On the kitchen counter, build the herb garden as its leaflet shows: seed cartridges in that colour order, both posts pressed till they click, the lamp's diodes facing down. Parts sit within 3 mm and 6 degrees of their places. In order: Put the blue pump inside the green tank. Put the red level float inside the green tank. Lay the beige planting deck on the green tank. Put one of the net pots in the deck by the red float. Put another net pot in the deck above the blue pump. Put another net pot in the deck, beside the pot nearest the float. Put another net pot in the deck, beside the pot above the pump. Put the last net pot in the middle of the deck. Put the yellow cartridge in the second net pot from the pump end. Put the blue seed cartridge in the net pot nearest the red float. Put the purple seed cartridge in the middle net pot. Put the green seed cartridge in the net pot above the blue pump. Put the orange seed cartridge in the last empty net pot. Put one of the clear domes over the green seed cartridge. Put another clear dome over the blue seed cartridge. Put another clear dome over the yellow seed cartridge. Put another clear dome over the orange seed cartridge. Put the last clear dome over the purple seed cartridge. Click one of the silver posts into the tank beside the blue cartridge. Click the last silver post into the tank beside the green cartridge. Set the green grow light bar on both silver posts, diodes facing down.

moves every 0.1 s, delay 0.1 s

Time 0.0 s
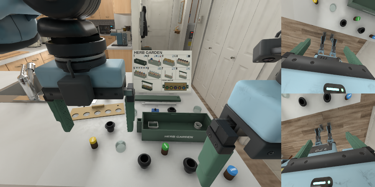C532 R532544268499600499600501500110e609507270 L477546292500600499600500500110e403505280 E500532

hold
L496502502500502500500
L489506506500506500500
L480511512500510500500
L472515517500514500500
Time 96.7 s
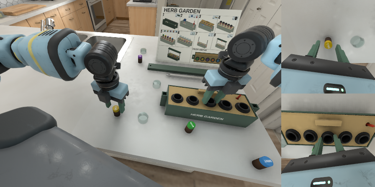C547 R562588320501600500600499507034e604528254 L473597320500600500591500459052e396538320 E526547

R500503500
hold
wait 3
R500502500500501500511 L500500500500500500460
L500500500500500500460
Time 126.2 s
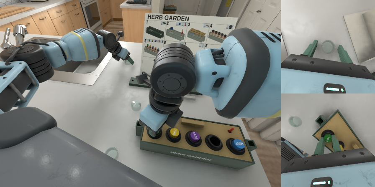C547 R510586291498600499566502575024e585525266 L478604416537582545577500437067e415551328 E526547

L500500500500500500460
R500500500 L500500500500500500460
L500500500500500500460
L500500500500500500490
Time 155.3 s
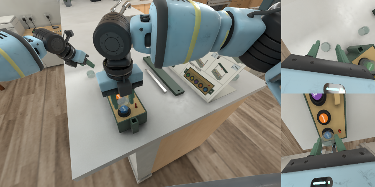C547 R484579311500600500591500542041e562523306 L429591384518582554595500469052e390544282 E494547

R499516500500501500500 L499515503
R499516500500506500500 L499522502
R499511500500511500500 L500524501
R500509500499514500500 L500523500
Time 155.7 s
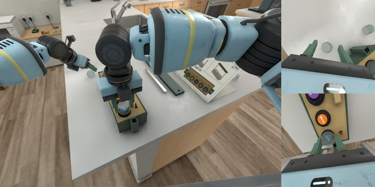C547 R484585311500600500593500536041e562526307 L428598384519582554595499469068e391547283 E494547

R500507501499514500500 L500519500
R500504502500508500500 L500511500
hold
L500500500
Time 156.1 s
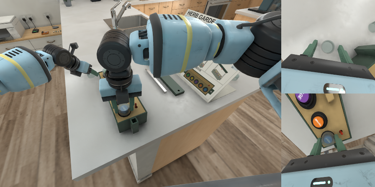C547 R484587311500600500598500522041e562527307 L429605384519582554595499469068e392551283 E494547

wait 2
R500501500500500500511 L500500500500500500460
L500500500500500500460
L500500500500500500460
L500500500500500500460
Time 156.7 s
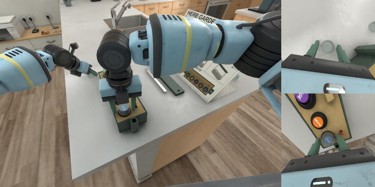C547 R484587311501600500598499522052e562527307 L428605384519582554595499469050e391551283 E494547

L500500500500500500490
L500500500500500500490
R500498500 L500499500500500500490
R500491500e501491498 L500494500
R500480500 L500488500
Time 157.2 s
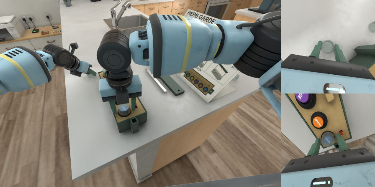C547 R484587311500600500598500522052e562527307 L428605384519582554595499469041e392551283 E494547

R501466500 L500479500
R502454500 L500476499e498486500
R506448501501500501500
R513450501501499501500 L500501500
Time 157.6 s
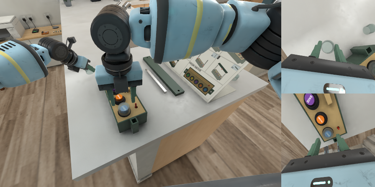C547 R484573311500600500598500522052e562519305 L428597384518582554595499469041e391547283 E494547

R528462504502497500500 L500507500
R542474507504496500500e539487491
R550487508505496501500e550493489 L501500500
R554495508506496502500
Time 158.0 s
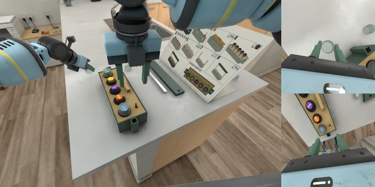C547 R496556313499600504597500525052e573512301 L428597384519582554595499469041e391547283 E494547

R554500508506495501500
R553501508505495501500
R553500508505495501500
R554500508506496501500
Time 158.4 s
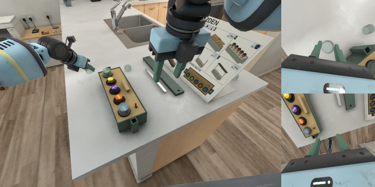C547 R519555316495599512595501532052e597515295 L428597384519582554595499469041e391547283 E494547

R554500507505496501500e548514471
R553500508505495502500e544512467
R553500508505495502500
R554499508506496501500
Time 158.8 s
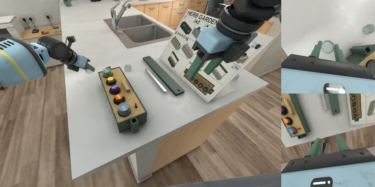C547 R543554320491598519592501539052e618521283 L428597384519582554595499469041e391547283 E494547

R553500508506496501500
R553500509505495502500
R553500512505495502500
R552499514505496502500
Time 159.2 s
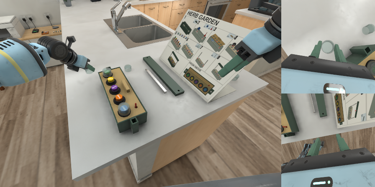C547 R566554324486596526589500546052e633530266 L428597384519582554595499469041e391547283 E494547

R551500516505496502500
R551500519505495502500
R550500522505495502500
R549499524505496502500
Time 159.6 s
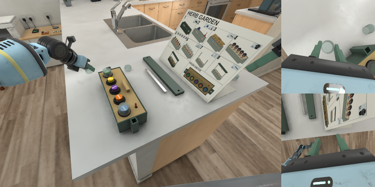C547 R589554331480593531585501552052e640536254 L428597384519582554595499469041e391547283 E494547

R546499528506496503500
R542499533506495503500e498498506
R535499540505495503500e493494518
R529500545505495503500e489493528
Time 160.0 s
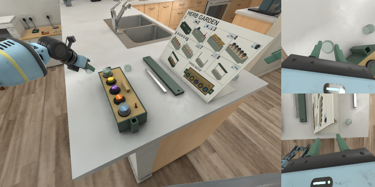C547 R609554343473589537581501559052e640537253 L428598384518582554595499469041e391547283 E494547

R522502549505495503500e484494535
R516502550505496502500e478494540
R512509546504497502500e476495539
R510518541504497502500
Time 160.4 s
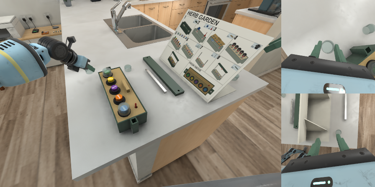C547 R620555363465585540576501565052e633534267 L428598384518582554595499469041e391547283 E494547

R507531532503498502500
R504544521502499501500
R502552511
R500554504
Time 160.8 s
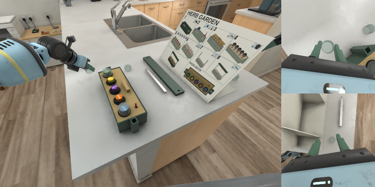C547 R623568376461582542574501567052e625537279 L428597384518582554595499469041e391547283 E494547

R500547500
R500535499
R499520499
R499508500
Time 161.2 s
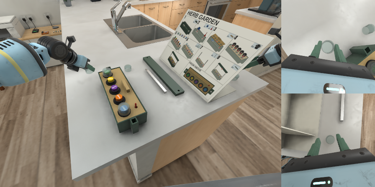C547 R624588377461582542574500567052e626546278 L428597384519582554595499469041e391547283 E494547

hold
hold
hold
R498507503500499500516
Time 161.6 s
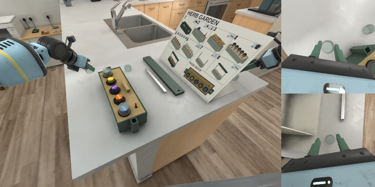C547 R623590377461582542574500567052e626547278 L428597384519582554595499469041e391547283 E494547

R497514505e494502507
R498521505
R500524502
R500525500
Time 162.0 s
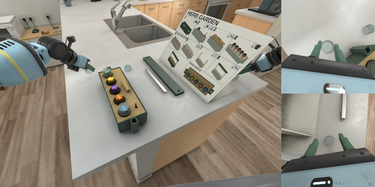C547 R622597379461582542573500568068e624548280 L428597384519582554595499469041e391547283 E494547

R501519500
R500511500
hold
hold
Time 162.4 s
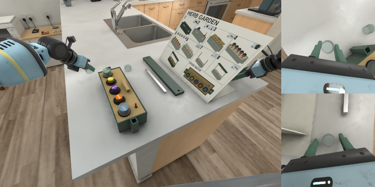C547 R622604379461582542573500568068e623552281 L428597384519582554595499469041e391547283 E494547

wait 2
R500500500500500500460
R500500500500500500460
R500500500500500500460
R500500500500500500460
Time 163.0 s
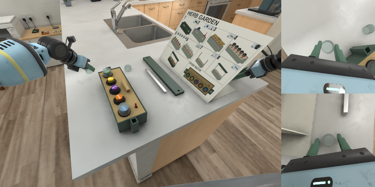C547 R622604379461582542573500568050e623552281 L428597384519582554595499469041e391547283 E494547

R500500500500500500490
R500500500500500500490
R500495498500500500490 L500494500
R500485494 L500484500
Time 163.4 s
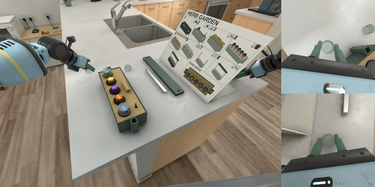C547 R622604378461582542573500568041e623552281 L428597384518582554595499469041e391547283 E494547

R501478483 L500471500
R501479468 L500460499
R501482456 L503454497
R500485449 L509452493e500474498
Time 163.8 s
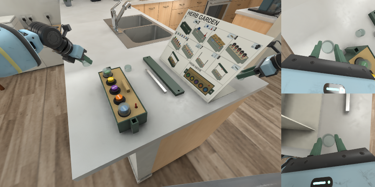C547 R623596369461582542574500568041e631549271 L429583384519582555595499469041e391542283 E494547

R498488446 L517455487
R494489446 L528466479500501501500
R487489448 L537480473500502500500
R477489453 L541491470499502500500
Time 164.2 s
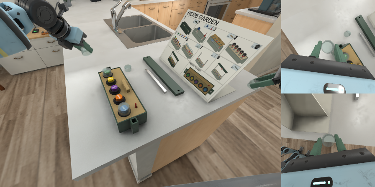C547 R621590346461582543574500567041e642545247 L438566377519582555595500468041e390533282 E494547

R466489459 L543498469499503500500
R457490467e503498475 L544501468e504493501
R453490473 L544500468500502500500e506491502
R451490476 L544500468500502500500e510493505
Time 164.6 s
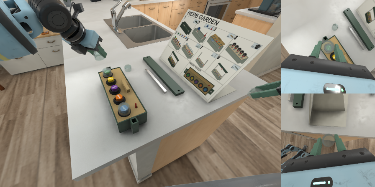C547 R606585329461582542574500567041e645541231 L457565364520582554594500465041e390529281 E494547

R450490478 L544501468499503500500e514492507
R449490481 L544502468
R448490485 L544500469500502500500
R448490494499499501500 L544501468500503500500
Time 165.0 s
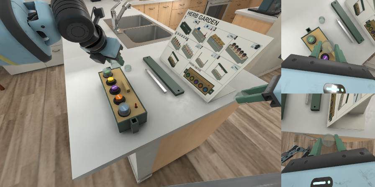C547 R584581320462582543574499567041e645541229 L477565350522582553593500462041e396526284 E494547

R448489504 L543503468
R449489515 L542509470499502500500e526494510
R452490523 L537515474
R455489528e479501558 L523520483500502499500
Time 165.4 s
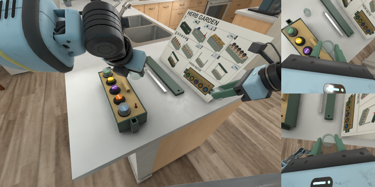C547 R562576323461582542573500568041e642543247 L495567336523582552591500459041e406524288 E494547

R455489530e475497555 L510520492
R454489531e468496554 L503512498
R458490529e467497547
R468493523e473497534
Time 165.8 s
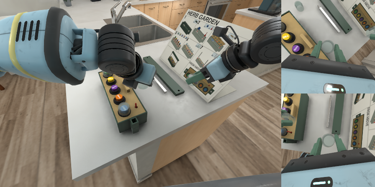C547 R542572337462582542573500568041e631542272 L500574333525582552591499458041e411526291 E494547

R479496515
R490497507501500501500
hold
hold
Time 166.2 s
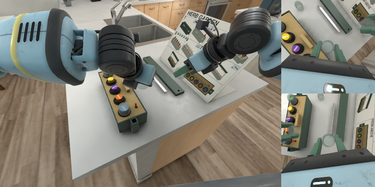C547 R534570342461582542574500568041e622542283 L500574333525582552591499458041e411526291 E494547

hold
B500499502
B499495512
B498488528
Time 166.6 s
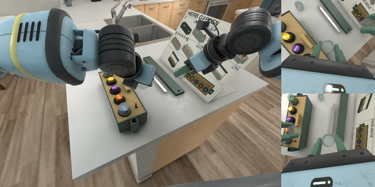C547 R534570342461582542574500568041e623542282 L500574333525582552591499458041e411526291 E494547

B497480545
B497475557
B497472564
L500500500 B496471565
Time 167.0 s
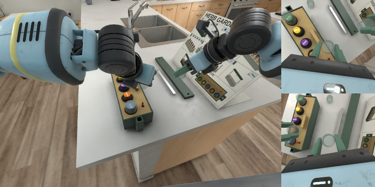C547 R534570342461582542573500568041e623542280 L500574333525582552591499458041e411527293 E494547

B496473561
B497478551
R500500500 B498484537
B499492520
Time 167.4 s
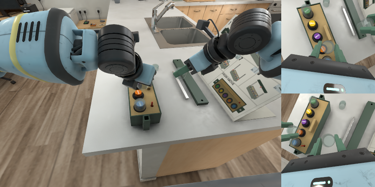C547 R534570342461582542573500568041e622542281 L500574333525582552591499458041e410526292 E494547

hold
hold
hold
hold
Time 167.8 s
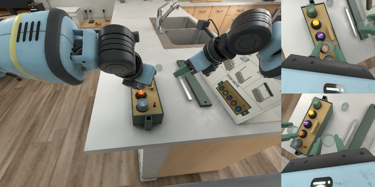C547 R534570342461582542573500568041e623542282 L500574333525582552591499458041e411526291 E494547

hold
hold
hold
R491501504500503500500 L492499495
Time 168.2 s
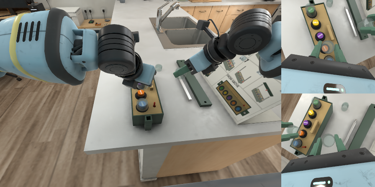C547 R534570342461582542573500568041e623542282 L500574333525582552591499458041e411526291 E494547

R480502510500506500500 L482498489
R467504516500509500500 L469497482
R457505521500512500500 L460497476
R453505522500513500500 L456496473e458498476
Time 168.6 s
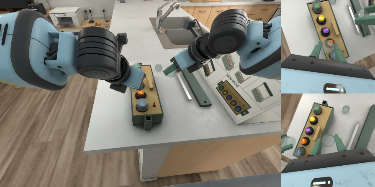C547 R524571347466582546580500560041e615542289 L490573327525582552591499458041e403526287 E494547

R453505522500513500500 L456496473e458497472
R454506522500513501500 L457496473e457498468
R456509521500513501500 L459497474
R467509517500510500500 L468496480
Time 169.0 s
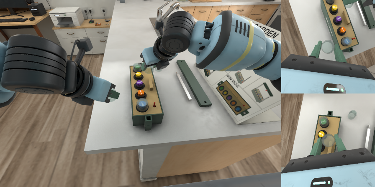C547 R503574357475582552591500543041e593541303 L471571315525582552591499458041e384526275 E494547

R479511511500506500500e474500507 L478498486
R491507505 L490499493
L498500498
R501500500500500500500 L500500500
